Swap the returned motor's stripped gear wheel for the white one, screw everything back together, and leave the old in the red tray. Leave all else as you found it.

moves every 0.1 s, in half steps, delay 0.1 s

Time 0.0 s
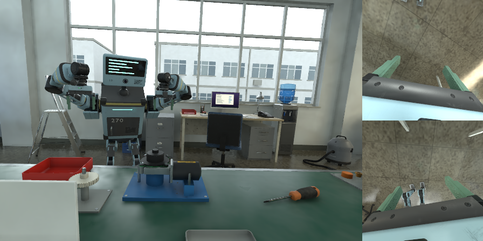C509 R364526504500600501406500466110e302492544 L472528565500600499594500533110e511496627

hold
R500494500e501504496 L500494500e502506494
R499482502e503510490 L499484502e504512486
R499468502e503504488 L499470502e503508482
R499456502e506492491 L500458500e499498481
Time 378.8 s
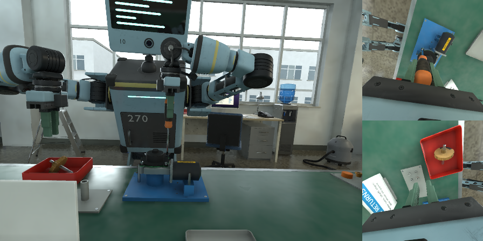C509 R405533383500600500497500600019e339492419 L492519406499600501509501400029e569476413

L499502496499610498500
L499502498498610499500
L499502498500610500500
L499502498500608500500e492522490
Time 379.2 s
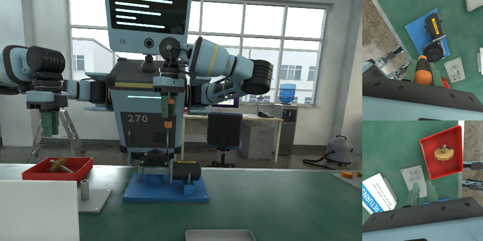C509 R405533384500600500497500600019e339492419 L492518405500600501425500433029e566484409

L499502498500608500500
L498502499499608502500e494520492
L498502499499608502500e496502499
L498502501499606502500e503490503
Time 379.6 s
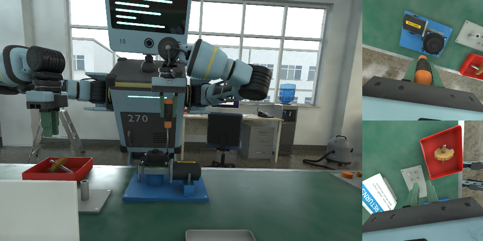C509 R406533383500600500497500600019e339492419 L491518405500600501400500509029e565486408

L498502501499604502500e500500500
L498502501499600502500
L498496499500536500500e491516494
L501488498500460500500
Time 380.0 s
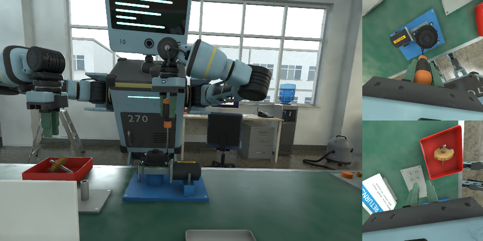C509 R405534384500600500497500600019e339492419 L491518406500600500423500564029e565487407

L502488499500412500500
L502494499498390499500
L502500499499384498500e509468513
L502500499501384498500
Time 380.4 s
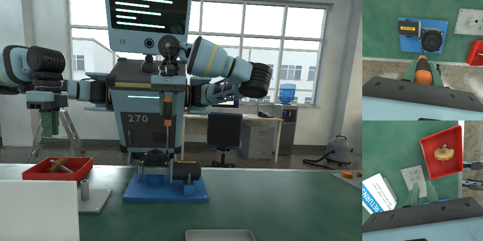C509 R406533383500600500497500600019e339492419 L491517405500600500400500502029e565485408

L504498501500382500500
L504498501498382499500e510470515
L503500503499382498500
L501500502500382500500e508468517
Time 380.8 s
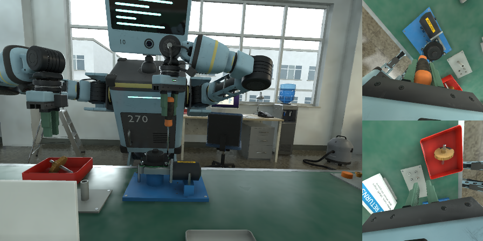C509 R406533383500600500497500600019e339492419 L492517405500600500435500424029e567478411

L501500502500384500500
L501500502500382500500
L501500504500382500500e502470515
L499500504500384500500
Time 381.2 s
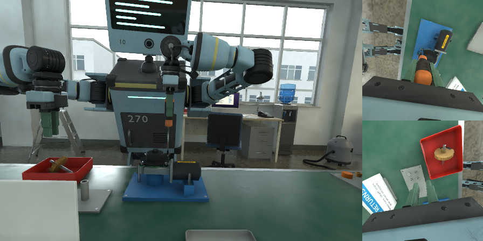C509 R406533383500600500497500600019e339492419 L492517406499600500518500402029e569472414

L499500504501384498500e499462518
L499500502501382498500
L498498501498382499500
L497500503500382500500e495468517
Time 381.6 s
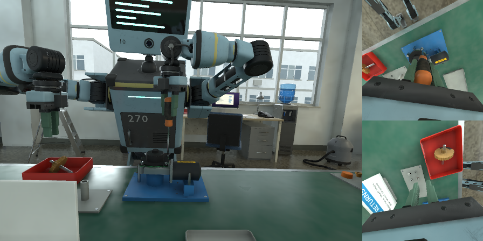C509 R405533383500600500497500600019e339492419 L492518407500600500588500452029e569464418

L498500501500382500500
L496500499500382500500e492464521
L496500499500382500500
L496500499498388499500
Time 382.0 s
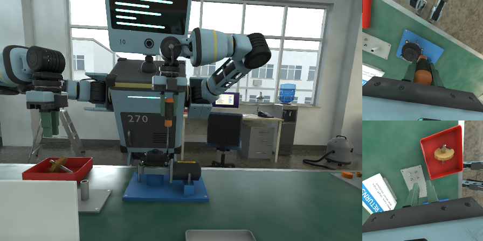C509 R405533383500600500497500600019e339492419 L492518407500600501588500548029e567455423

L498504499498420499500
L500508500500460500500
L500508500500484500500
hold
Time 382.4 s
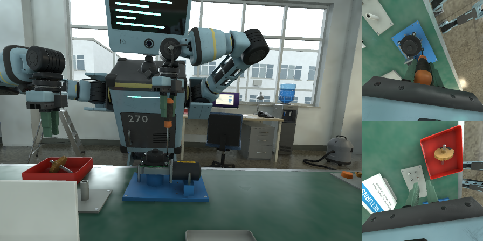C509 R406533383500600500497500600019e339492419 L491519407500600500563500578029e566453424

hold
L500502500500546500500e510532480
L502502501502590501500
L504502501502606501500
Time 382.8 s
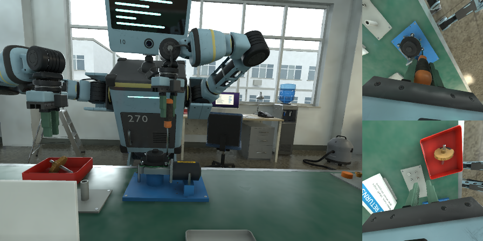C509 R405533384500600500497500600019e339492419 L491519407500600500578500562029e566455423

L504502501502608501500e510532484
L504502501500610500500
L504502499502608501500
L504502499502606501500e504530486
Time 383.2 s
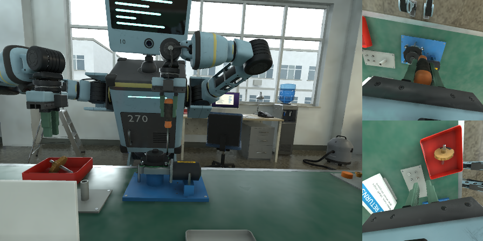C509 R405533384500600500497500600019e339492419 L492519407499600500597501476029e569465418

L504502499500608500500
L502502499501608498500
L503502497501606498500e498528485
L503502497501606498500
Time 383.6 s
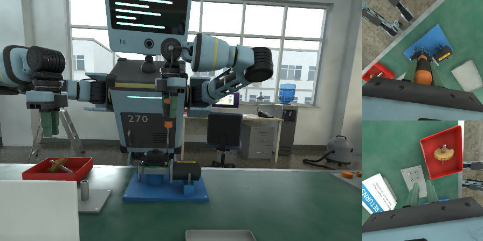C509 R405533383500600500497500600019e339492419 L492519406499600500550500413029e569472415

L503502497500606500500e497524489
L501502496501608498500
L501502496501604498500
L501502496499580498500
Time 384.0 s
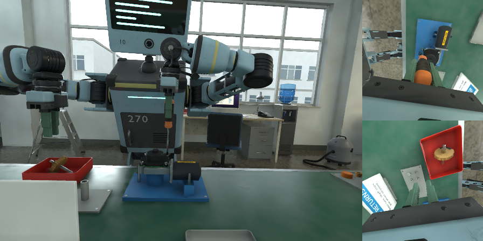C509 R405533384500600500497500600019e339492419 L492519406499600501483500401029e569476413

L501502498498552499500e497508495
L500500500500498500500
hold
hold
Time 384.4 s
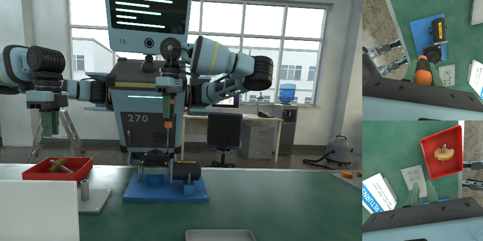C509 R406533383500600500497500600019e339492419 L492519406499600501464500407029e568478411

hold
hold
L502500499500540500500
L501500496498582499500
L501500496498596499500e497506497
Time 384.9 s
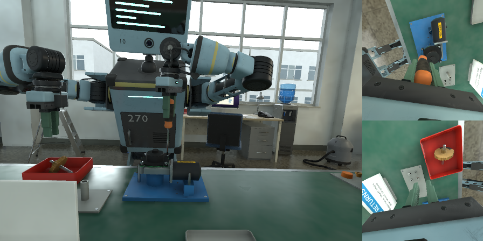C509 R405533384500600500497500600019e339492419 L492519406499600501446500416029e568481410

L501500496498594499500e498494501
L500500500500476500500e499506498
hold
hold
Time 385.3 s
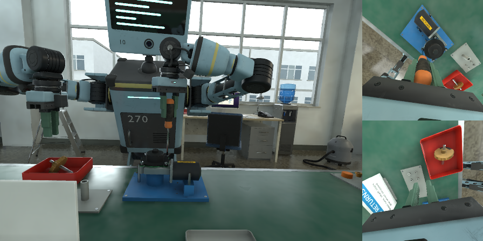C509 R405533384500600500497500600019e339492419 L492519405499600501423500437029e568481410

hold
hold
L502502501500508500500
L500500500500516500500
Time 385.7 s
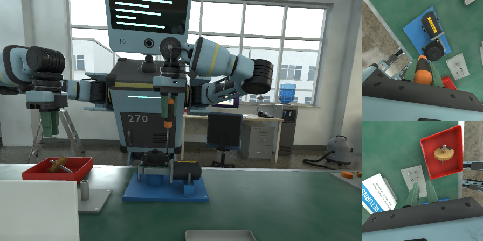C509 R405533383500600500497500600019e339492419 L492518405499600501432500426029e568482410

L500496500501514498500
L500490500
hold
hold
